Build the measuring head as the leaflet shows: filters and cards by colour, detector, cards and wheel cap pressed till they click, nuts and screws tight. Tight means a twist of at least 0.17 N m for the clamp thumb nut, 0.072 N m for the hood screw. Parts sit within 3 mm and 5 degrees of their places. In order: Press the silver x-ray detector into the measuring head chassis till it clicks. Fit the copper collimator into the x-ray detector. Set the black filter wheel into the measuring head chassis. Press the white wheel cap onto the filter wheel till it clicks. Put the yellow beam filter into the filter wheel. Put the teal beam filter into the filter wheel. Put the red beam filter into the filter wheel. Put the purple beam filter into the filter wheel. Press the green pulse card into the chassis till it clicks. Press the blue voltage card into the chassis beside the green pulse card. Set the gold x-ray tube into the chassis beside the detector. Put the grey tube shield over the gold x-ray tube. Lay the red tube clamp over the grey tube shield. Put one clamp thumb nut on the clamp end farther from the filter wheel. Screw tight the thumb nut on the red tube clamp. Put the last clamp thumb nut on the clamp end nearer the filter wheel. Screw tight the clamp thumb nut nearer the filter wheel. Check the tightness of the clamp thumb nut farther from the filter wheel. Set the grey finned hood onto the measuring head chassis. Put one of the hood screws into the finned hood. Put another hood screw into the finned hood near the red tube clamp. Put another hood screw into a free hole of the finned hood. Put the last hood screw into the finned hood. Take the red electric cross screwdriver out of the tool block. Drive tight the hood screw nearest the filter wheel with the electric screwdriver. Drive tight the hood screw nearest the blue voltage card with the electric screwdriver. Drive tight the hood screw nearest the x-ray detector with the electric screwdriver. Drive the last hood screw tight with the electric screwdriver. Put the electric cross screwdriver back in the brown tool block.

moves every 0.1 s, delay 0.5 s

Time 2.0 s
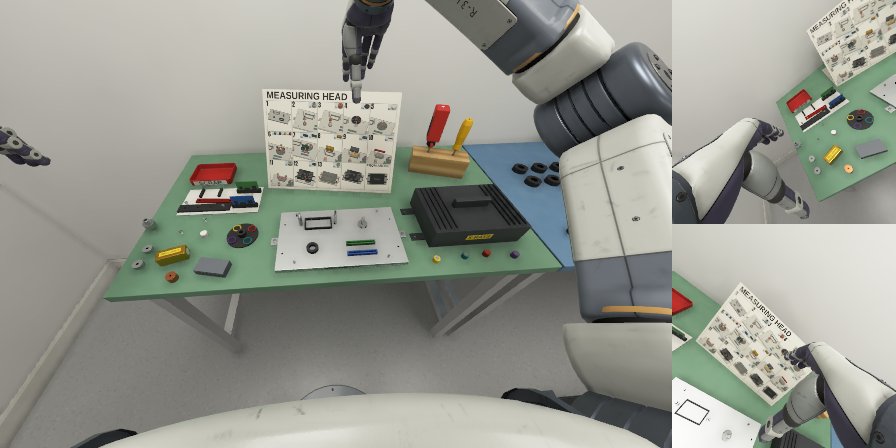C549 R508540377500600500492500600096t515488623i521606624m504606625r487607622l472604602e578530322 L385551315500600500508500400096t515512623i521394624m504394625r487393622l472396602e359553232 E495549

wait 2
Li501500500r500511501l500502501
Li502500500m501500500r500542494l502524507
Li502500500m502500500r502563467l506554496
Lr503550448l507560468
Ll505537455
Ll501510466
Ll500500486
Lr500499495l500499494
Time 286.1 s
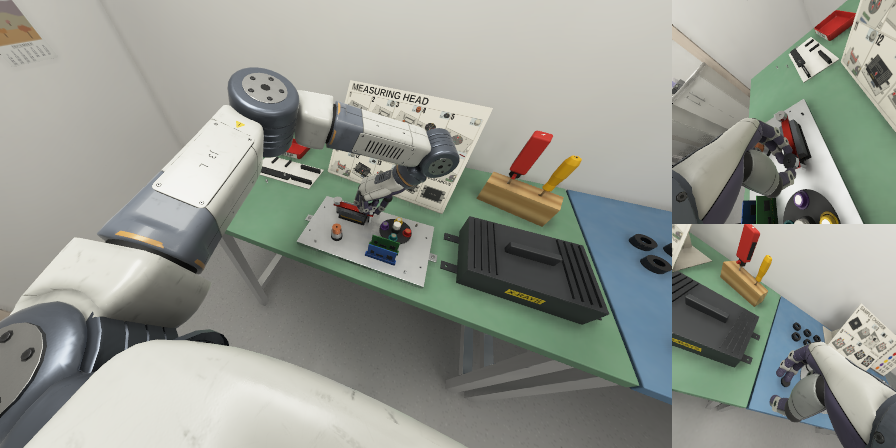C549 R639582270500600500557500582027t515526625i524568625m507568625r490540566l479540560e626565173 L524611362499600500596500472016t515470624i524435625m506442624r490460562l479461556e472540342 E523549

L500500503500534500500t501485495i499509497m500505498
L500500503500533499500t500484495i499510497r499499498l500499499
L500499503500534499500e472493500
L501499503500534500500
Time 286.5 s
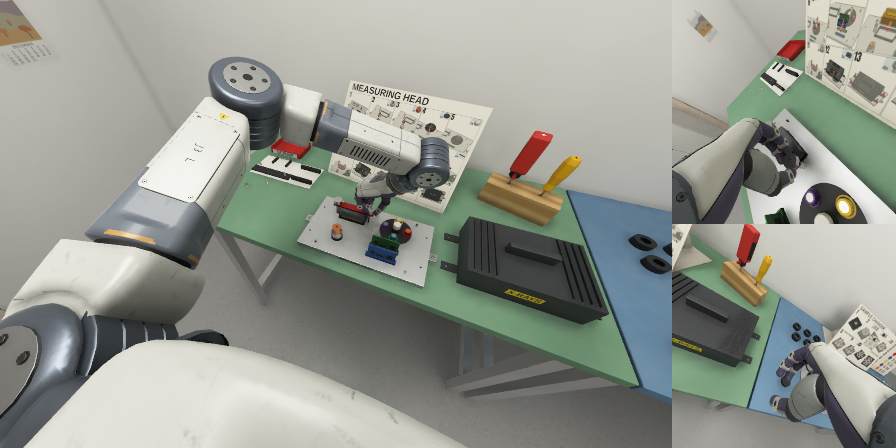C549 R639582270500600500557500582027t515526625i524568625m507568625r490540566l479540560e626565173 L523611362499600500569500428014t516468624i523435625m506444624r490459558l479460553e465536343 E523549

L502499502500534500500
L502499502500534499500m500502500r500499499l500499499e471497498
L502499502500534499500
L503499502501534499500
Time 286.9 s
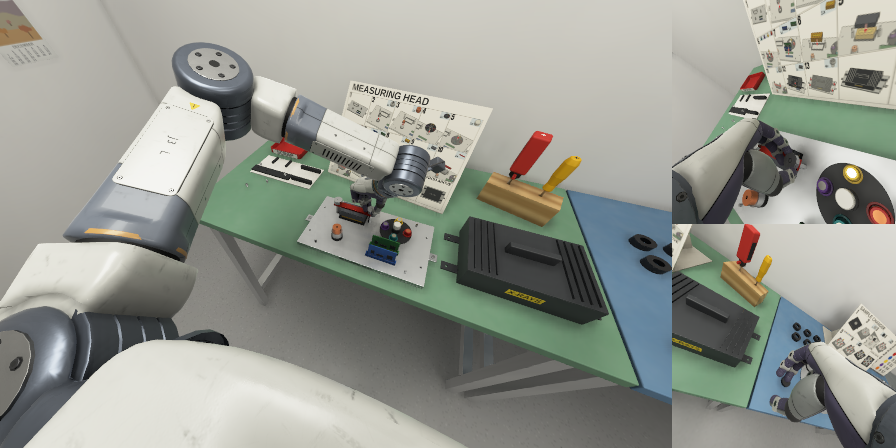C549 R639582270500600500557500582027t515526625i524568625m507568625r490540566l479540560e626565173 L523611362499600500526500403012t516468624i523436625m506446624r490458556l478459551e454532343 E523549

L503499502501527499500t497484495m500500499r500499500
L503499501500514499500
Lt495483494m500498500
hold
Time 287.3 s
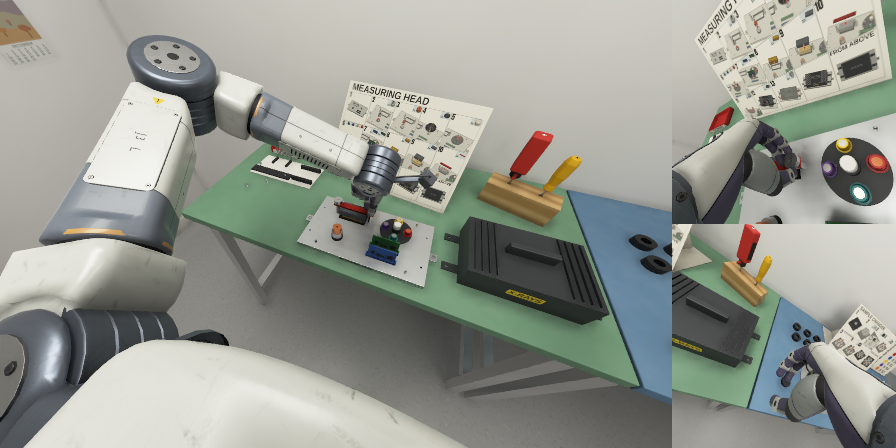C549 R639582270500600500557500582027t515526625i524568625m507568625r490540566l479540560e626565173 L523611363499600500483500401012t518468624i523436625m506447624r490457556l478458551e442531342 E523549

Lt503487496i500511497m500500501
L504499499500504500500t506478491i499516495m500505498r500500501l501500501
L504499499500512500500t508468484i497521492m499511495
L505499499500518500500t509466483i497521491e491499498
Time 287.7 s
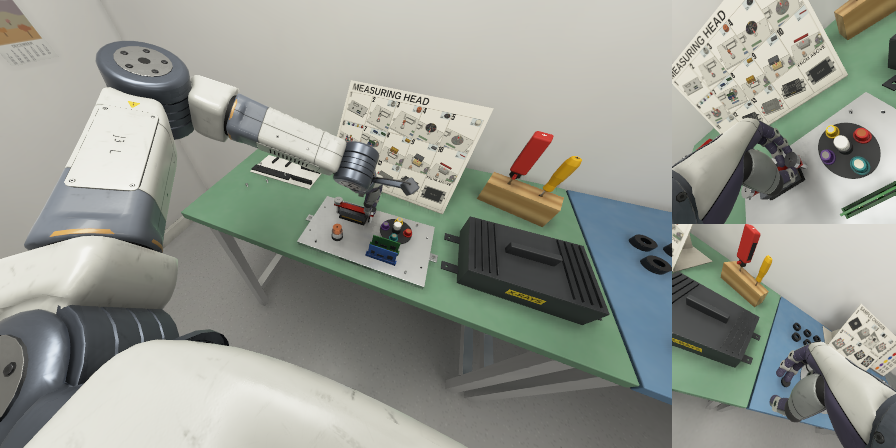C549 R639582270500600500557500582027t515526625i524568625m507568625r490540566l479540560e626565172 L523611363500600500460500408008t511465623i523436625m506447623r490457556l478458550e435533341 E523549

L506499499500519499500i497522491m499510494r500500499e492496497
L507499498499519499500i498523491m500509495e492499498
L507500494499520500500t509472485i498518493m499513493e492500498
L507501493499520500500t509470484i497519493m497514493
